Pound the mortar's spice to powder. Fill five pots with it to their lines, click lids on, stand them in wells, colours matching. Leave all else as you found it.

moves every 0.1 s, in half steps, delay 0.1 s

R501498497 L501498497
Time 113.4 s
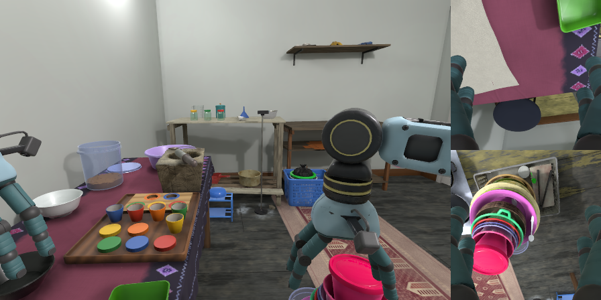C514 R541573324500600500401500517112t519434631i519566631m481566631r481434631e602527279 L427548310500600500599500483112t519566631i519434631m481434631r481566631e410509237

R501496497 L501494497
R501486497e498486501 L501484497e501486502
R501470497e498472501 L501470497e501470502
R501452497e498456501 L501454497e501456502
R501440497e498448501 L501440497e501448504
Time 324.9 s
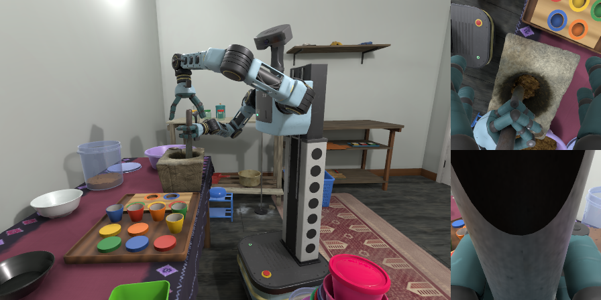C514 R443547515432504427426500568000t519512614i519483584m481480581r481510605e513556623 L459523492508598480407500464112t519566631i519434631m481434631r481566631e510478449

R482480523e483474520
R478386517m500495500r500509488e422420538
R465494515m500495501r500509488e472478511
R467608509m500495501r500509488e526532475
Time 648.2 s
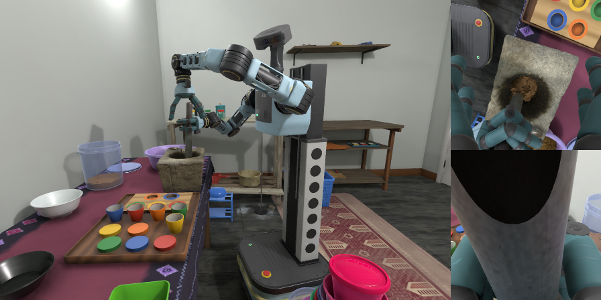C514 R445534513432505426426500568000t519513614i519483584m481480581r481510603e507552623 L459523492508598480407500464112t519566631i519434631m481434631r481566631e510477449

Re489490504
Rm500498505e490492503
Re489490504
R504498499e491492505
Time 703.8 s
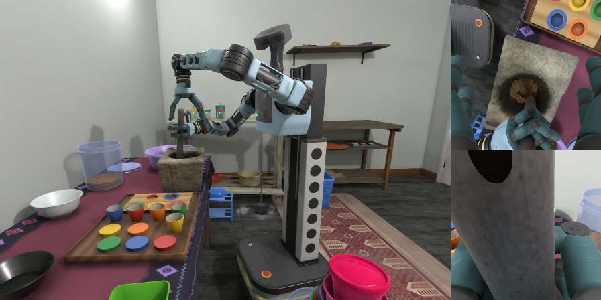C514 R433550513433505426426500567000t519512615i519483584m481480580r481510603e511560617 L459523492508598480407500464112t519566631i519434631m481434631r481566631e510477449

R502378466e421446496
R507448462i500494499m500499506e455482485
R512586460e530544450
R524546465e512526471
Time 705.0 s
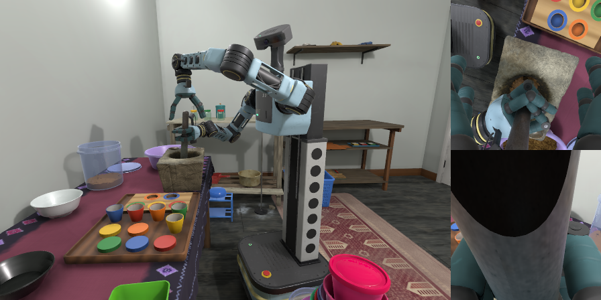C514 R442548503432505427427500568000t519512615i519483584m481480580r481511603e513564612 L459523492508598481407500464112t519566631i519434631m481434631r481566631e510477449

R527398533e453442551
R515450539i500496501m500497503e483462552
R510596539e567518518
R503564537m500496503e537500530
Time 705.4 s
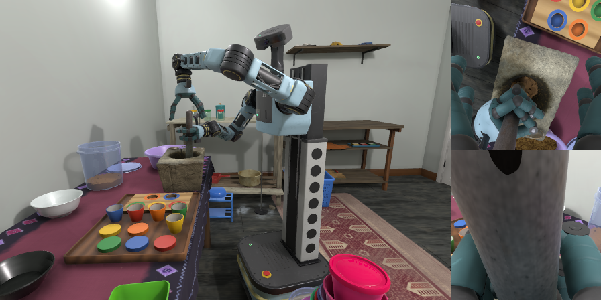C514 R446547509432505427427500568000t519512615i519483584m481480580r481511603e516561618 L459523492508598481407500464112t519566631i519434631m481434631r481566631e510477449

R495404535e443428550
R480436536e450442548
R472582530r500508488e534514502
R475582521m500497503e526514502
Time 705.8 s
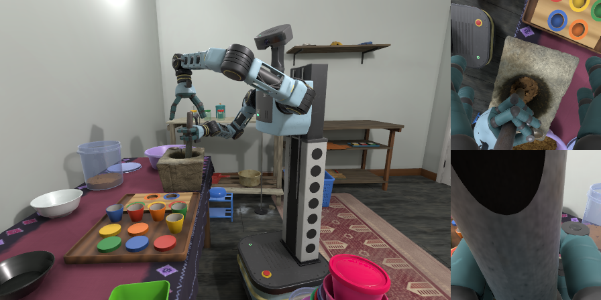C514 R443547514432505427426500568000t519512615i519483584m481479580r481510603e515558623 L459523492508598481407500464112t519566631i519434631m481434631r481566631e510478449

R476420510e438440522
R472402505m500497504e416428527
R461544498i500494499e492510482
R472606490m500498504e519538467
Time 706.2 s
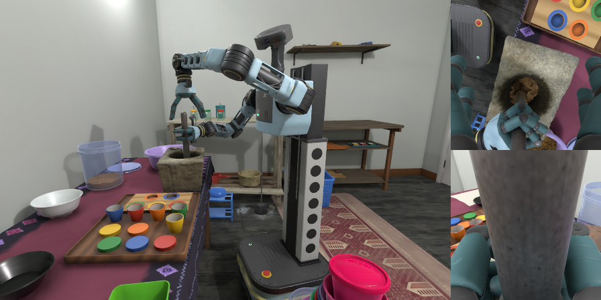C514 R438545516432504427426500568000t519512615i519483584m481479580r481510603e510555623 L459523492508598480407500464112t519566631i519434631m481434631r481566631e510478449

R481478479m500498505e456480487
R489388472e420444499
R483506466e480512464
R492602463e528554443
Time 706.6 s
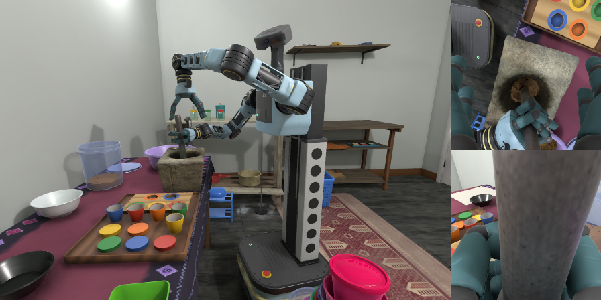C514 R433545513432504427427500568000t519512615i519483584m481480580r481510603e506555619 L459523492508598480407500464112t519566631i519434631m481434631r481566631e510477449

R504498461m500499506e478506469
R517400463e438460491
R521502462m500499506r500508488e494510475
R531598465e546550460
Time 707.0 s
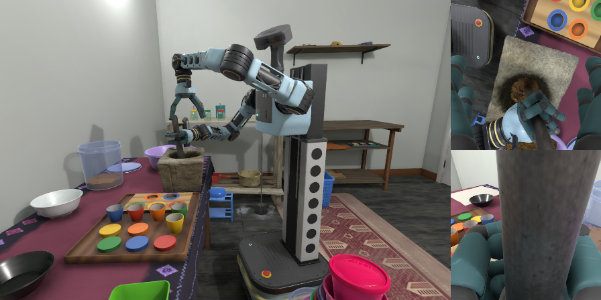C514 R432545506432504427427500568000t519512615i519483584m481480580r481510603e505558613 L459523492508598480407500464112t519566631i519434631m481434631r481566631e510477449

R536496474i500494500m500498505e496506489
R546398485i500494499r500508488e455462510
R543506490e518510503
R547600497m500498504e570542494
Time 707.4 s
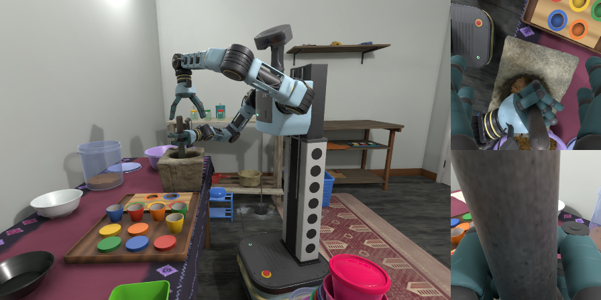C514 R438545502432504427427500568000t519512615i519483584m481480580r481511603e506560611 L459523492508598480407500464112t519566631i519434631m481434631r481566631e510477449

R543494509i500495501m500497504e511498520
R539344517i500494500e429432535
R526324515e410420535
R520392508505498496500i500495501e437444520
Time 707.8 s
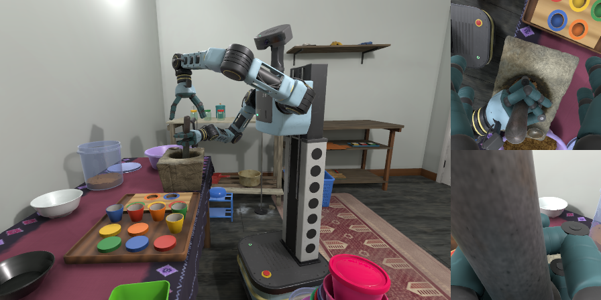C514 R443542504432504427427500568000t519512615i519483584m481480580r481511603e505557614 L460523492508598481407500464112t519566631i519434631m481434631r481566631e510477449

R514454504i500496501e470472510
Rm500497503e485486505
Re488488502
R504492499e488490502
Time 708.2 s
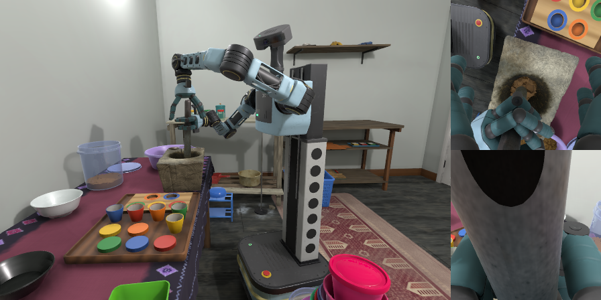C514 R445533505433505426426500567000t519512615i519483584m481480580r481511603e502555615 L460523492508598480407500464112t519566631i519434631m481434631r481566631e510477449

Re490490503
R504504499e492494502
R506606506503502497500m500496503e557538507
R514724517e637584494
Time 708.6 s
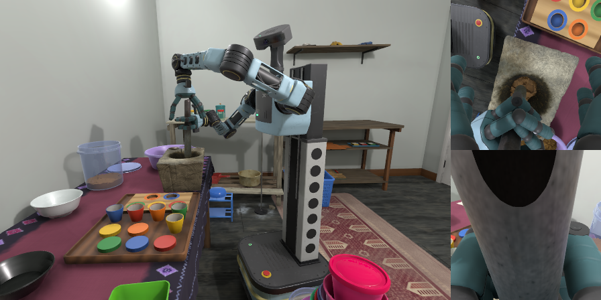C514 R445534505433504426426500567000t519512615i519483584m481480580r481511603e504556615 L460523492508598480407500464112t519566631i519434631m481434631r481566631e510477449

R517636528503500497500e585540523
R517438539e470446552
R507434542e461442557
R498580539e548510518
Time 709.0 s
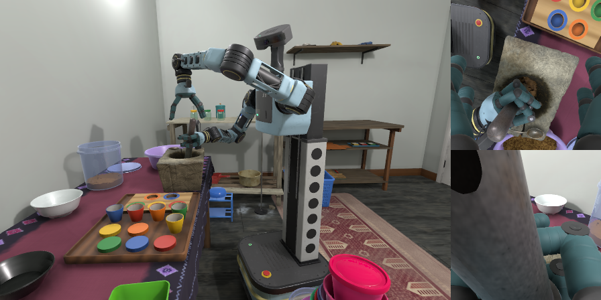C514 R446547509432503427427500568000t519512614i519483584m481480580r481510603e512558620 L460523492507598481407500464112t519566631i519434631m481434631r481566631e510477449

R492602534e547514516
R485444526e457444537
R478394524m500497504r500508488e420416545
R467526521e492492507
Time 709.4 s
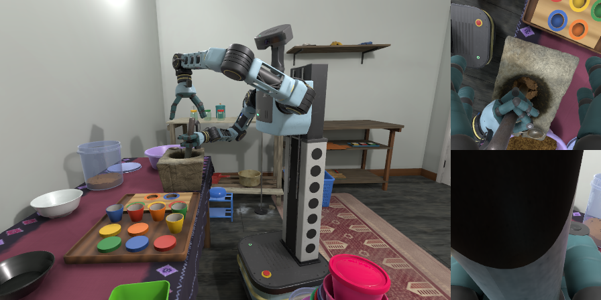C514 R443550514432503426426500568000t519512614i519483584m481479580r481510604e512555624 L460523491507598481407500464112t519566631i519434631m481434631r481566631e510477449

R471610514e538538480
R473500500m500498505e480492496
R477372493e416432512
R473430488504500499500i500494499m500499506e444468497
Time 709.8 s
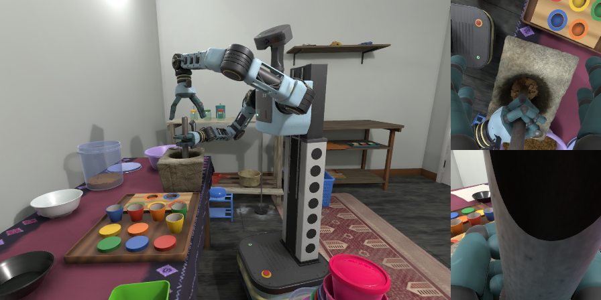C514 R438552516432505427426501568000t519512614i519483584m481479580r481510604e511556622 L460522492507598480407500464112t519566631i519434631m481434631r481566631e510477449

R477578486e516536463
R484650482e550570446
R490492474i500494500m500499506e474498477
R498380467e416440500
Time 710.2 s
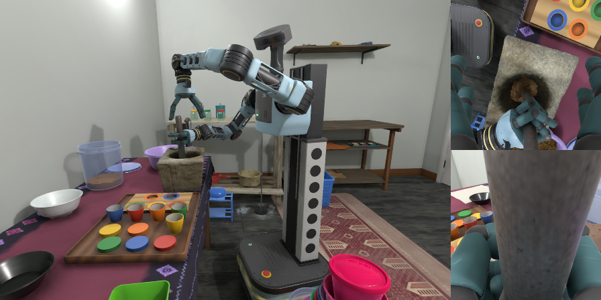C514 R433557513433505426426501568000t519512615i519483584m481480580r481510603e512560617 L460522492507598480407500464112t519566631i519434631m481434631r481566631e510477449

R496478461i500494499r500508488e467494475
R505594458e526546450
R519512462e491512473
R533396466m500498505r500508488e444462495
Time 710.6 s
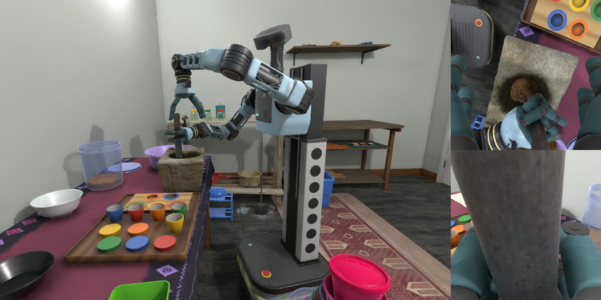C514 R432555507432505426426500568000t519512615i519483584m481480580r481510603e509561612 L460523492507598480407500464112t519566631i519434631m481434631r481566631e510477449

R533486471e496504487
R538598475e557550469
R542514487i500495501e513514496
R547394497i500494500e458462520
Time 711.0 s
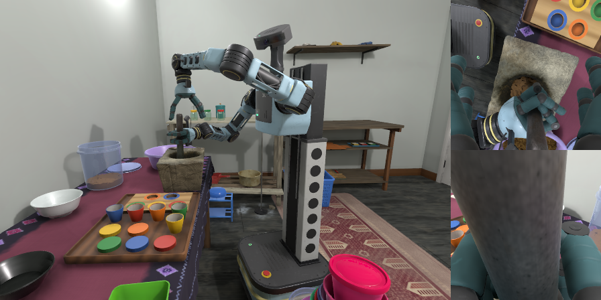C514 R437556503432505426426500568000t519512615i519483584m481480580r481511603e511564610 L460523492508598480407500464112t519566631i519434631m481434631r481566631e510477449

R544484505i500494499m500497504r500508488e512498517
R545596511e575536505
R536510522i500495501e522498529
R535392531e455444548
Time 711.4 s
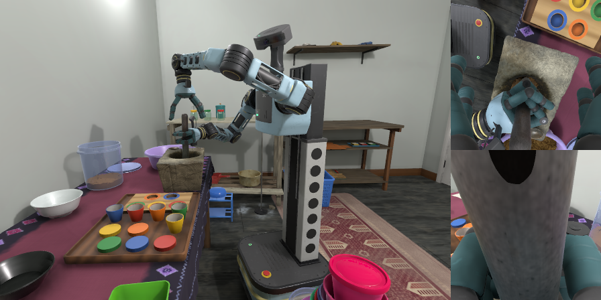C514 R443556503433505426426500568000t519512615i519483584m481480580r481511603e515564612 L460523492508598480407500464112t519566631i519434631m481434631r481566631e510477449

R522476535i500496501e501476544
R518606536m500497503e574522520
R508534537e522490537
R499386536e436424554
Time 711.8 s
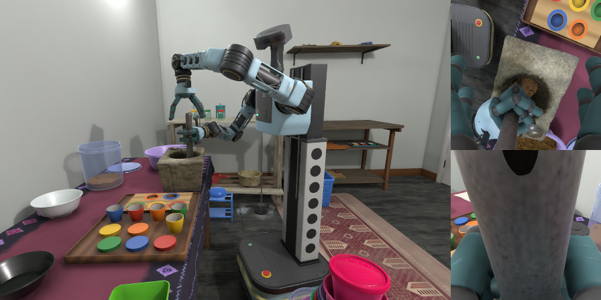C514 R446555509433504426426500567000t519512615i519483584m481480580r481510603e518563617 L460523492508598481407500464112t519566631i519434631m481434631r481566631e510477449

R486450536m500496503e464452545
R481600533e549520503
R481576525e526508510
R478406516e431428533
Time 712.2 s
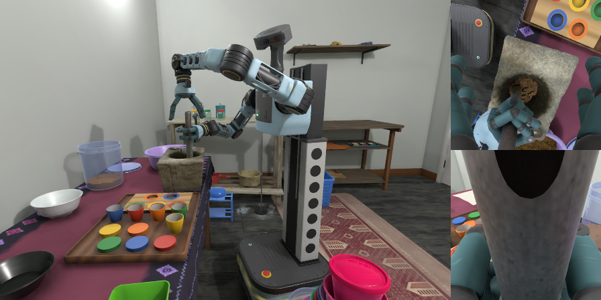C514 R443555514433504426426501567000t519512615i519483584m481479581r481510603e518561621 L459523492508598480407500464112t519566631i519434631m481434631r481566631e510477449

R470412512m500497503r500508488e422430531
R462562506504500499500e507518481
R470602497r500508488e526540469
R476458485m500498505e455476491
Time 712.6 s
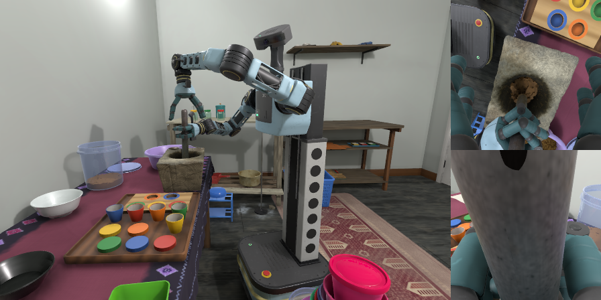C514 R437553516433505426426501567000t519512615i519483584m481479580r481510603e514559621 L459523492508598480407500464112t519566631i519434631m481434631r481566631e510478449

R483376480506500498500i500494500e417440504
R481470475i500494499e467494481
R486632475m500499506e542564442
R495602470e529552453
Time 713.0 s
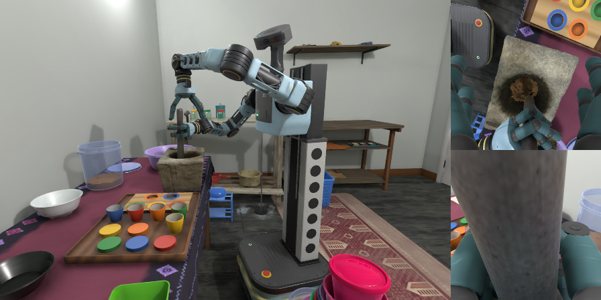C514 R433547513433505426426500567000t519512615i519483584m481479580r481510603e509558617 L459523492508598480407500464112t519566631i519434631m481434631r481566631e510477449

R504418467i500494500e441466487
R513402462i500494499r500508488e434460496
R514550460501500502500e516532459
R526588464e536544463
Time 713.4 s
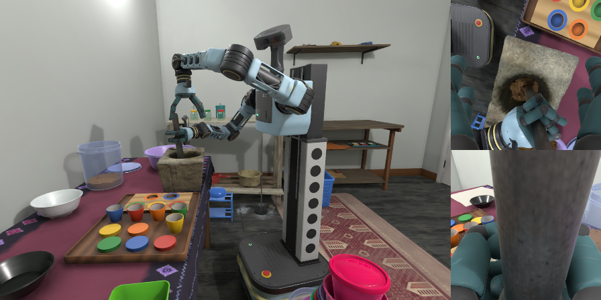C514 R432546507433505426426500567000t519512615i519483584m481480580r481510603e506559613 L459523492508598480407500464112t519566631i519434631m481434631r481566631e510477449

R535436472i500494500m500498505r500508488e469482489
R536324482503500497500i500494499e414430513
R526334490e420434513
R522414497e454458508
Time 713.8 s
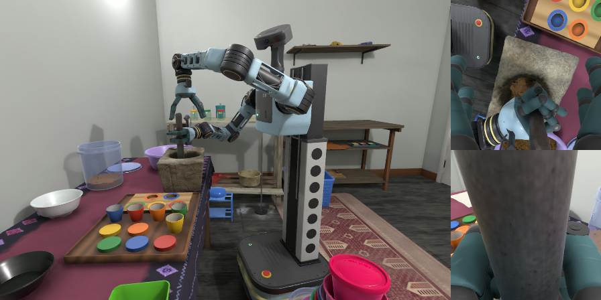C514 R436539503432504427426500568000t519512615i519483584m481480580r481510603e501556611 L459523492508598480407500464112t519566631i519434631m481434631r481566631e510477449

R513464500i500495501e479480507
R506484500e489488504
R504492499504500499500i500496501m500497504e490490503
Re490490503
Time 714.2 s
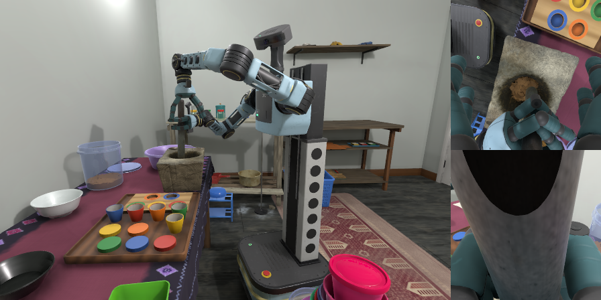C514 R438533503433505426426500568000t519512615i519483584m481480580r481510603e500555612 L460523492507598480407500464112t519566631i519434631m481434631r481566631e510477449

R504494499e489490504
Re489490504
Re489490504
Rm500497503e490490503
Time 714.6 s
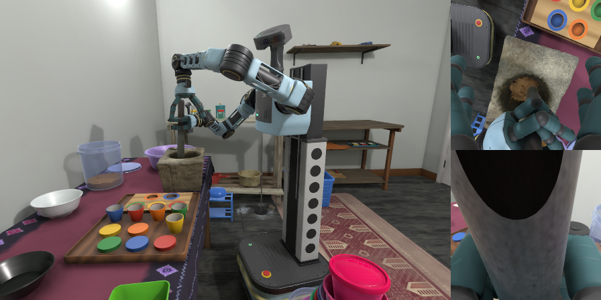C514 R437533503432504426426500568000t519512615i519483584m481480580r481510603e500555612 L460523492508598480407500464112t519566631i519434631m481434631r481566631e510477449

Re490490503
Re490490503
Rm500496503e489490504
Re489490504
Re489490504
Re489490504
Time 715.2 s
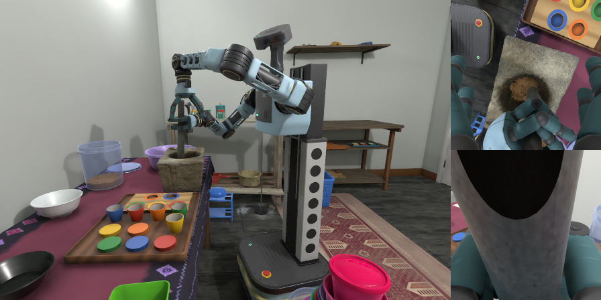C514 R437533503432504426426500568000t519512615i519483584m481480580r481510603e500555612 L459523492508598480407500464112t519566631i519434631m481434631r481566631e510477449

Re489490504
Re489490504
Re490490503
R505490503e489486506 L507500502501496502500t500493500i500507500m500507500r500493500
R507472510e483478514 L513504513501484504500t500488500i500512500m500512500r500488500
R511452520e477466520 L520510523502470508500t500488500i500512500m500512500r500488500
R512432530e472454532 L525514532503460510500t500489500i500511500m500511500r500489500
